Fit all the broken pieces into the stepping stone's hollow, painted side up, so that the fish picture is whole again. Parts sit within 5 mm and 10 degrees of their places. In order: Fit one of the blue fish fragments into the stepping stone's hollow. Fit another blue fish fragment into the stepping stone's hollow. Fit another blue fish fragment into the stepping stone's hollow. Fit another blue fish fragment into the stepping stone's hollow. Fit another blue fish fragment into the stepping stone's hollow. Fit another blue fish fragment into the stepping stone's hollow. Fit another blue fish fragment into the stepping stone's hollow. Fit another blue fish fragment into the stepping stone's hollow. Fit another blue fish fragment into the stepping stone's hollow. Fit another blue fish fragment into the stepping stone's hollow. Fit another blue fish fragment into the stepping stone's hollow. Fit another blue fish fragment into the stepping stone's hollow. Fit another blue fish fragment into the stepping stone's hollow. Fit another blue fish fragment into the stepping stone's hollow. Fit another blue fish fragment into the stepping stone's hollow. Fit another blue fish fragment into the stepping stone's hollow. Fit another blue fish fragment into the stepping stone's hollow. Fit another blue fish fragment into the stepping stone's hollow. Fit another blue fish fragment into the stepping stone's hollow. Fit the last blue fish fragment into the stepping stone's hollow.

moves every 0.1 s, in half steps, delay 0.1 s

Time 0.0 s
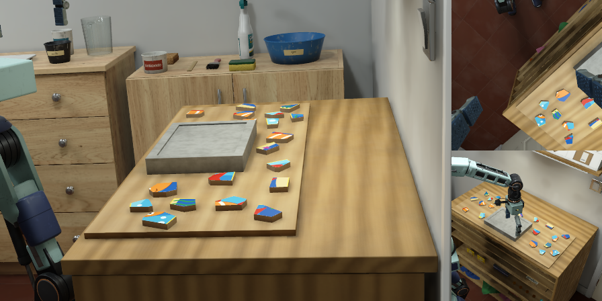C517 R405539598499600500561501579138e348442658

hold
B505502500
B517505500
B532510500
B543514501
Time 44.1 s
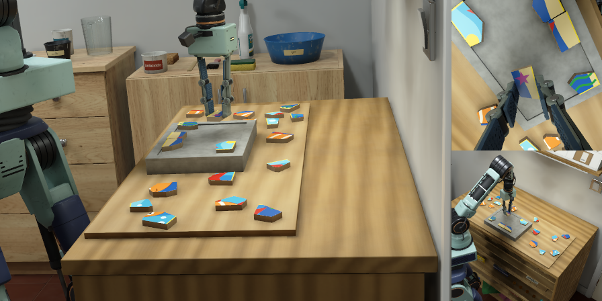C517 R485595656500600499407501537029e425470630

R399518542502458502500
R433518529502472502500
R465512517502486502500
R487506506
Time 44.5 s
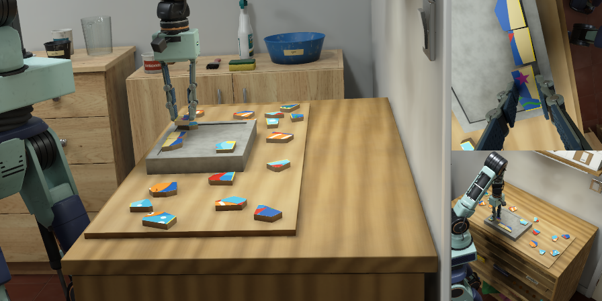C517 R467599663500600499401500512029e419463633

hold
R500500500500500500500
hold
R500502500
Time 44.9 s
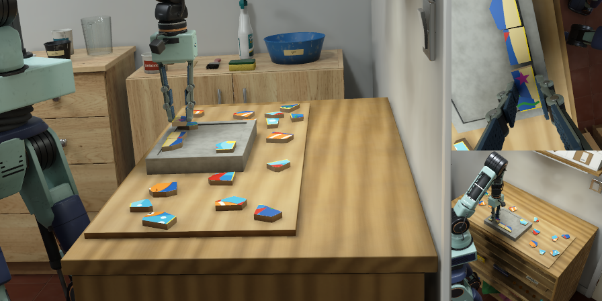C517 R466599664499600500401499511029e419463633

R500506498
R498514498
R498520500
R500522502
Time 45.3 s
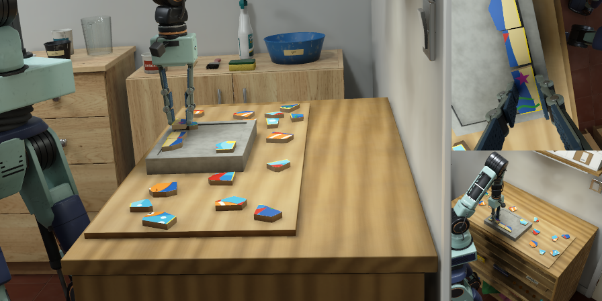C517 R465601664499600500401499511029e420463633

R500518500
R500514500
hold
hold
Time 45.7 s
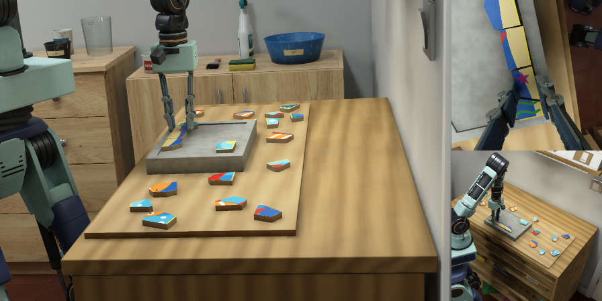C517 R465605664499600500401499511029e422466633

hold
R500502498500500500510
R500500498500500500508
R500500500
hold
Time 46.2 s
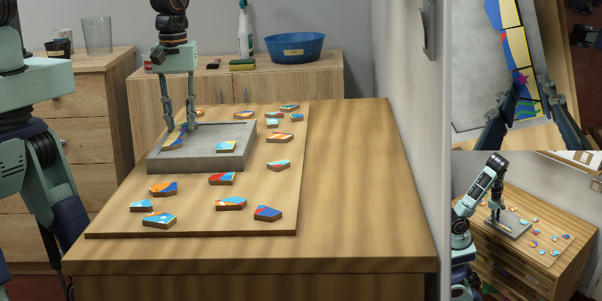C517 R465605664499600500401499511037e422466633

hold
hold
R500488500
R502476500500500500513
R507460505500498500500e481488491
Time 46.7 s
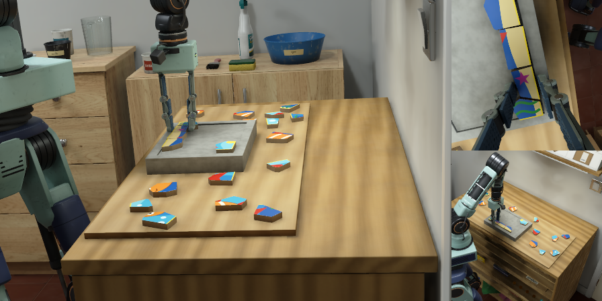C517 R466604664499600500401500511037e422465633

R518454515500494500500
R541468536500484500500
R563490557500474500500
R577502570500468500500
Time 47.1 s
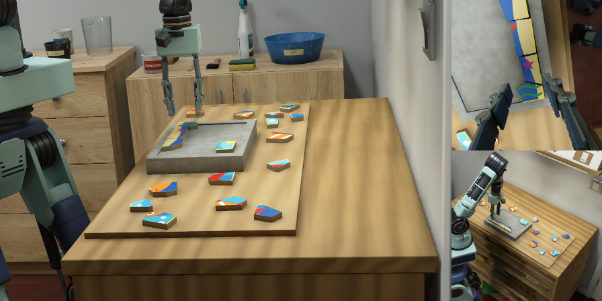C517 R470596668500600500400500505050e420464633

R584502577500466500500
R584502579500466500500
R588502579500464498500
R588502579500464498500
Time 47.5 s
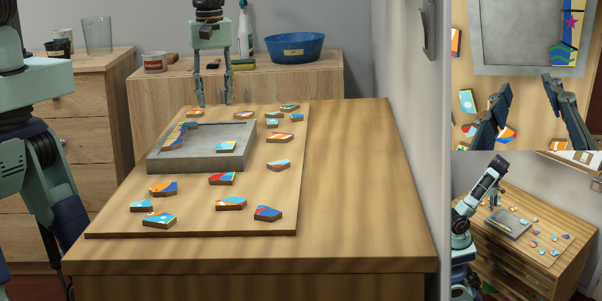C517 R488596684499600499402498480050e434476639

R586502577500464498500
R588506579503464496500
R586512577501466496500
R585520573501466496500
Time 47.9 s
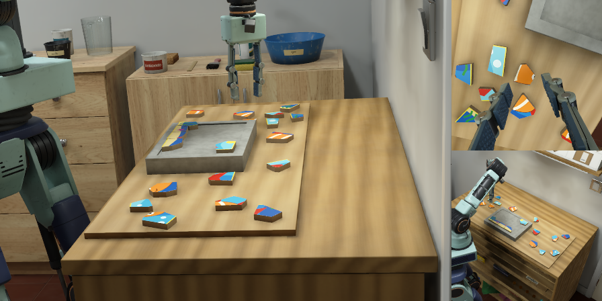C517 R507596701498600500411498454050e446491651

R572526563500472498500
R549522541500482498500
R527514522501490496500
R513504508
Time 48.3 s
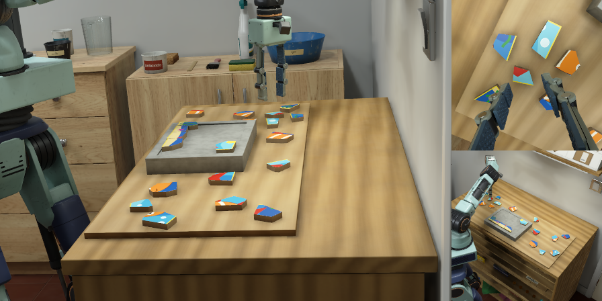C517 R522601715497600499423498436050e453510668

hold
hold
hold
R498514498
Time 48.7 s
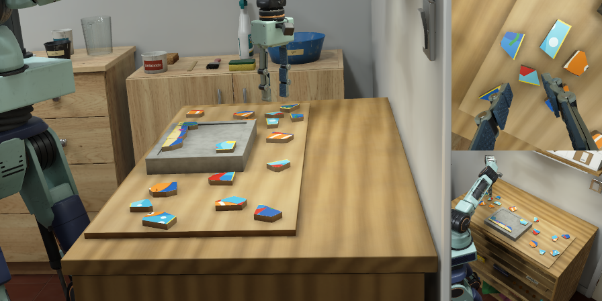C517 R523601716499600500424499435050e453511669

R498528498
R498538498500502500500
R498536498
R498532500
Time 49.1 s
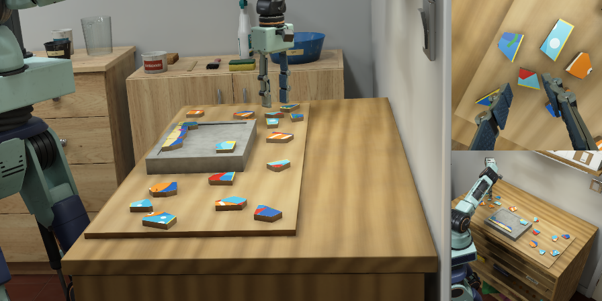C517 R523606715499600500424499435050e453513669

R500522500
R500512500
R500506500
R500504500
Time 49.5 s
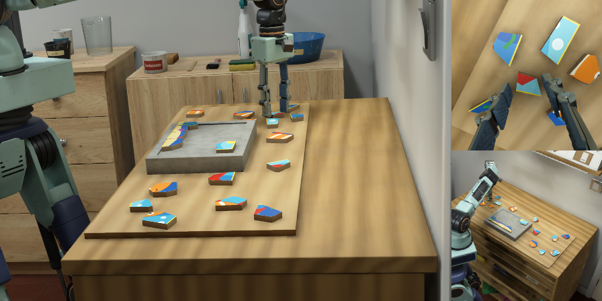C517 R523612715499600500424499436050e454516669

hold
R500500500500500500460
R500498500500500500460
R500500500500500500460
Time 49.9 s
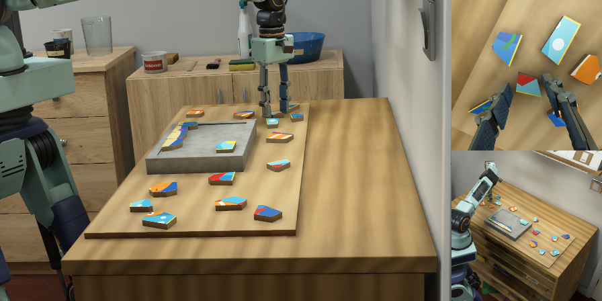C517 R523612715500600500423499436048e454516669

R500500500500500500462
hold
hold
hold
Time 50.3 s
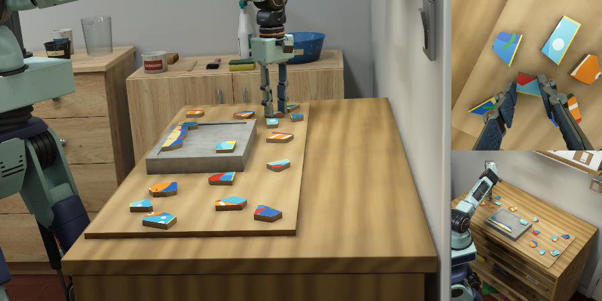C517 R523612715500600500423499436035e454516669

hold
R500488500
R499474496500502500500e500488488
R494446483500514500500
R487426464500530500500
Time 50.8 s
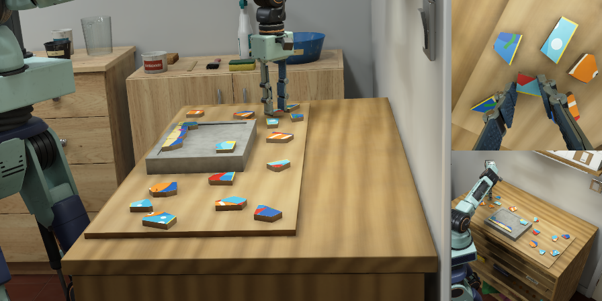C517 R523609715500600499423499436035e454515668

R473428432500554502500
R461450402500576502500
R458474385502588502500
R454490382502592502500
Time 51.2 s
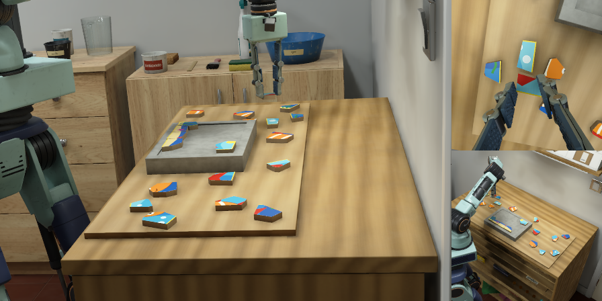C517 R518596701501600499405500470035e449497655

R452498380499594504500
R453500378497594504500
R456500381498592502500e456452451
R454502380500594502500e456458455
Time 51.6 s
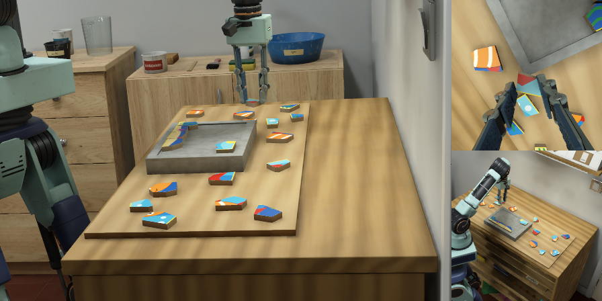C517 R507594675500600500408500539035e439482640

R456510387500588502500e462468466
R463518404500576502500
R476518438498550502500
R487512466498528502500
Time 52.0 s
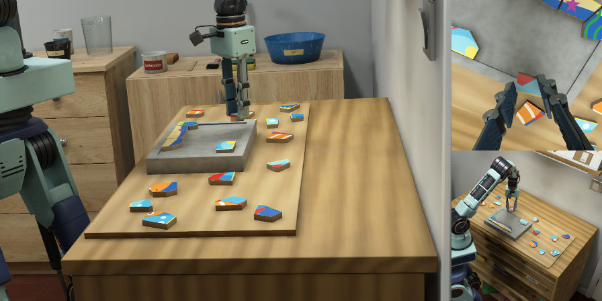C517 R498597651500600500451500587035e430474632

R494506487
R500502498500502500500
hold
hold
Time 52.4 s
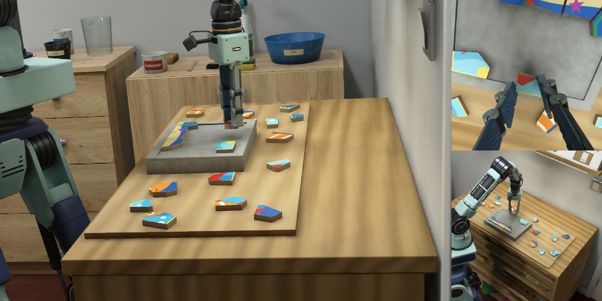C517 R496598646499600500463500593035e430474631

R498506500
R498514500
R498520500
R500522500
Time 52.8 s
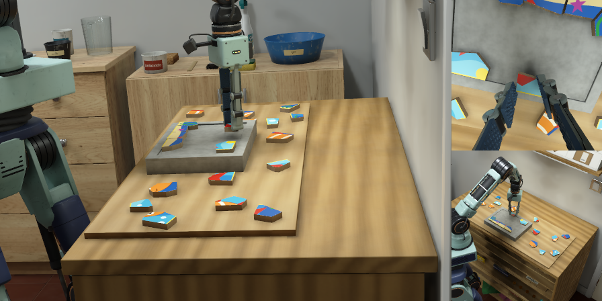C517 R496600646499600500463500593035e430475631

R500518500
R500514500
hold
hold
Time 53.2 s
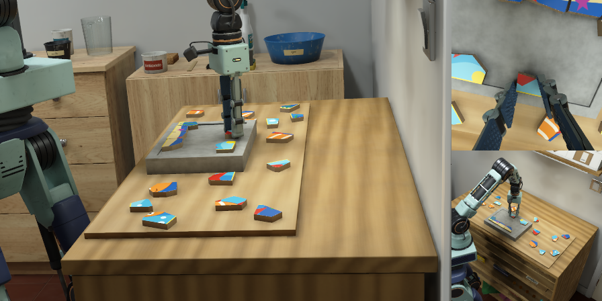C517 R496604646499600500463500593035e432477631

hold
R500500500500500500510
R500500500500500500508
hold
hold
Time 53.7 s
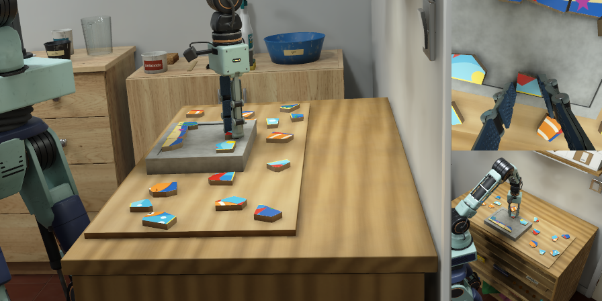C517 R496604646499600500463500593043e432477631

hold
hold
R500488500
R502476498500500500508
R505462493
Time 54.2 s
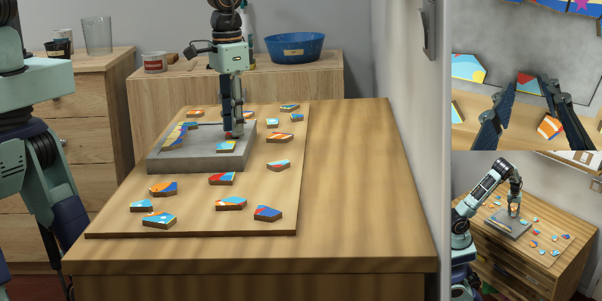C517 R496602646500600500463500593043e432476631

R513458480
R529470450
R546492420500498500500
R556504401
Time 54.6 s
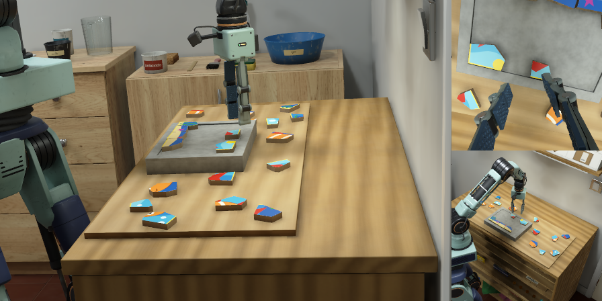C517 R500595638500600500463500593051e429475629

R562508394500498500500
R559518399
R553526409498498500500
R535524438
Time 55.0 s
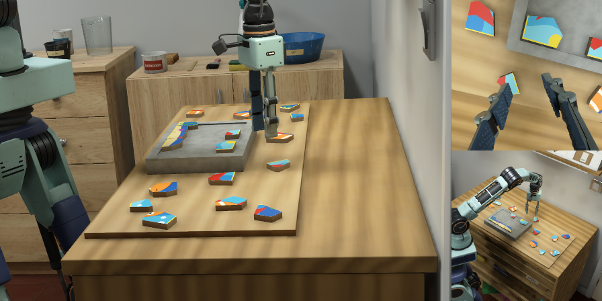C517 R513598616499600500461499592051e435487621

R519516466498498498500
R506506487
hold
hold
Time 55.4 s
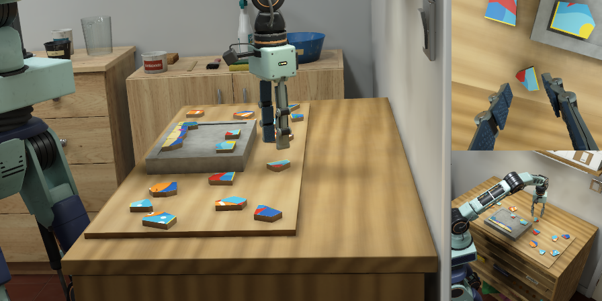C517 R517601609499600500460500592051e438495618

hold
R502516500
R502530500500502500500
R500538500
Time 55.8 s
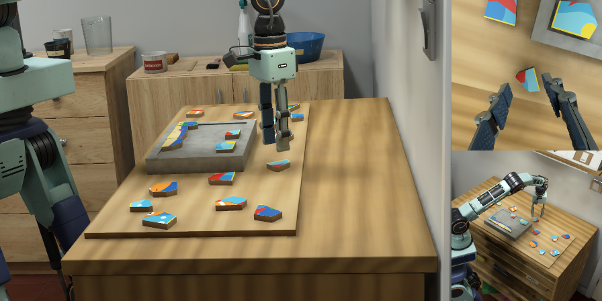C517 R517603609499600500460500592051e438496618

R500538500
R498534500
R500524500
R500514500
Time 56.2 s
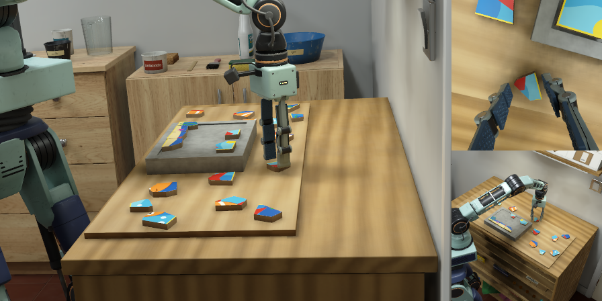C517 R517611609499600500461500592051e440500618

R500508500
hold
hold
R500500502500500500460
R500500500500500500460
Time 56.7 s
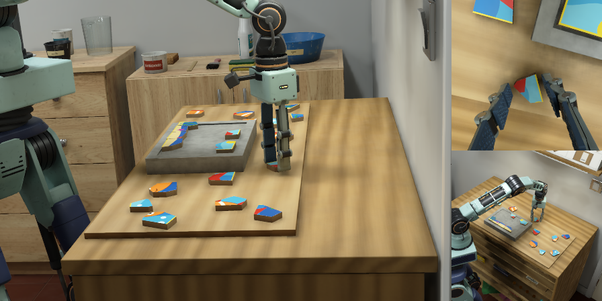C517 R517612609499600500461500592051e440501617

R500500500500500500460
R500500500500500500460
R500500500500500500490
R500500500500500500490
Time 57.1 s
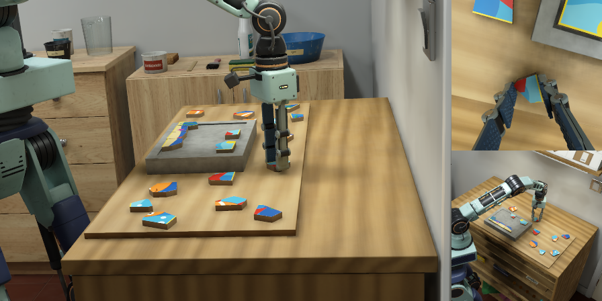C517 R517612609499600500461500592036e440501618

R500500500500500500490
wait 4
R500488500
R498474502500502500500
R495446505500512500500e486466500
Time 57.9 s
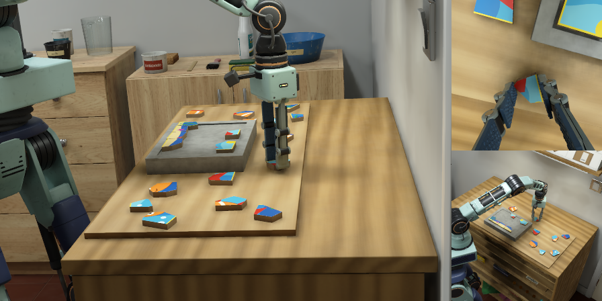C517 R517610609500600500461500592036e440501618

R490426513500526500500e479450503
R481432523500550500500e479440517
R473452535500570502500
R470474542500582502500
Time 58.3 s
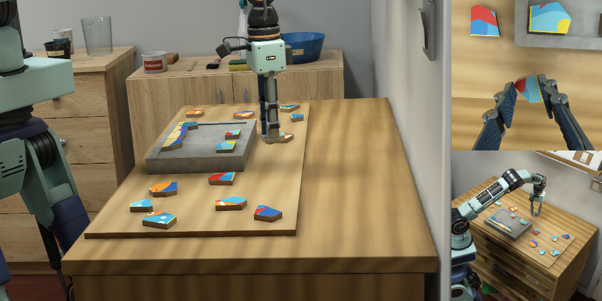C517 R513597613500600499488501599036e436490619

R466490544500588502500
R466500542500586500500
R466500542502588500500
R466498542502586502500
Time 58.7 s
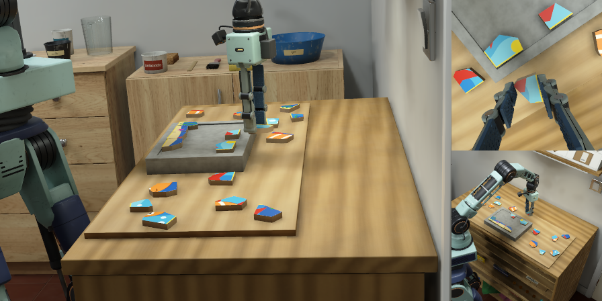C517 R506595623500600499551501586036e433479628

R466500542500586502500
R466504542500586502500
R468506542500586500500
R470512538498580500500
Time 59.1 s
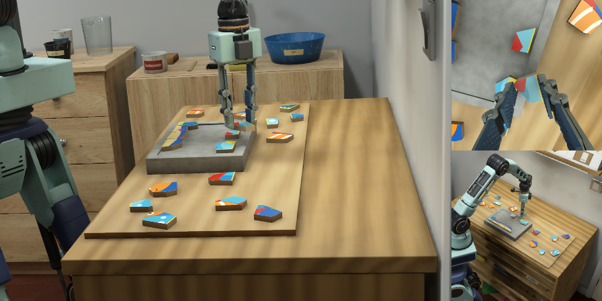C517 R499595632500600500594500535036e431472638

R473516533500570502500
R481516523500548502500
R488510512500526500500
Re498498498
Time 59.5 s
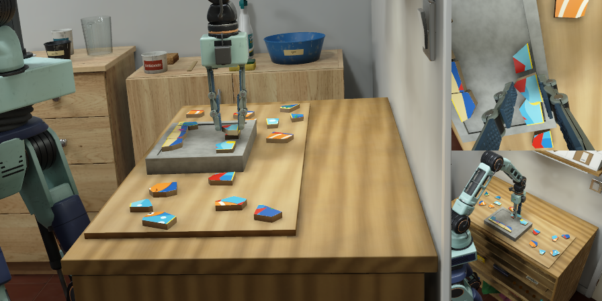C517 R494599639499600500600501492036e431470647

hold
hold
R500500500500500500500
R500502500
R500506500500502500500
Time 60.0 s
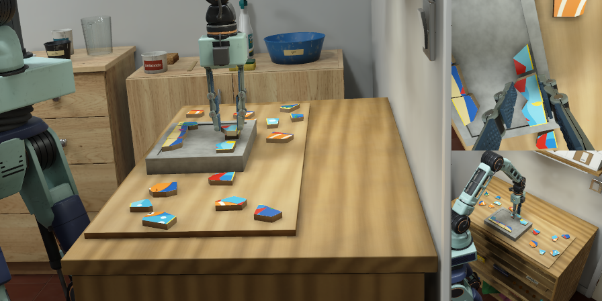C517 R493599639500600500599500489036e430469646

R500512500
R500518502
R498522500
R498520500
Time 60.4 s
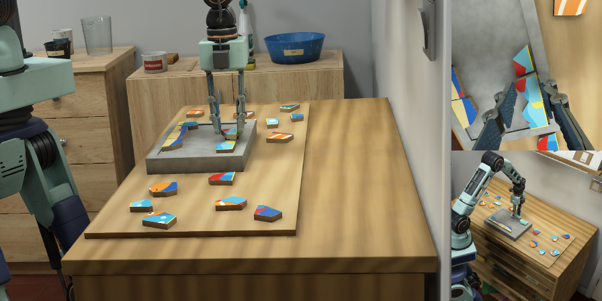C517 R493601639500600500599500488036e431471646

R500512500
R500506500
hold
hold
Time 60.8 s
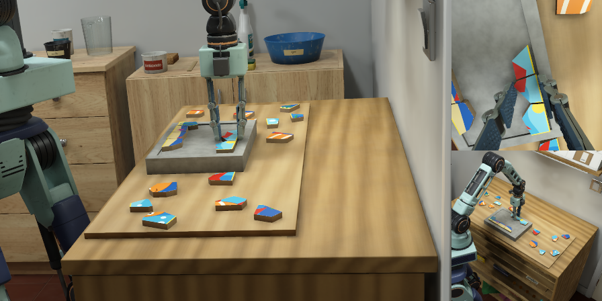C517 R493604639500600500599500488036e433472646

R500502500500502500510
R500502500500502500507
hold
hold
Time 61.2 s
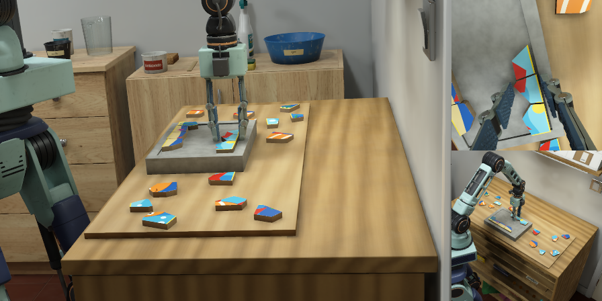C517 R493604639500600499599500488046e433472647

hold
hold
R500488500
R500474498500500500526
R497458492
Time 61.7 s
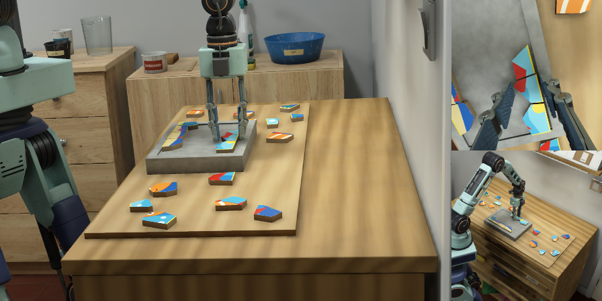C517 R493604639500600500599500488043e432472647

R493454479
R483468447500506500500
R473488417500510502500
R466498396502510502500
